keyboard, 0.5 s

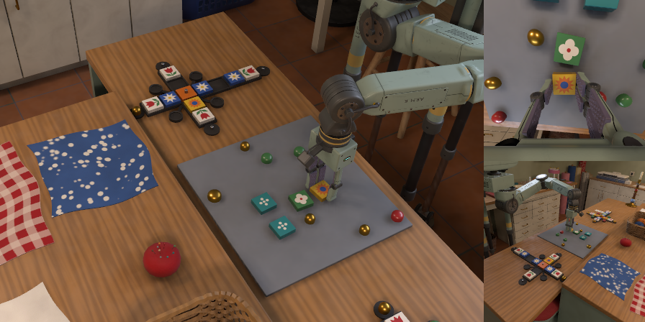R 226 1023 906, 0 100 0, -61 0 79, 39. Camera 1054, 4 73 69, 100 -5 0

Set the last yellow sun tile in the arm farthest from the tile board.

> a2 r16 w2 x9
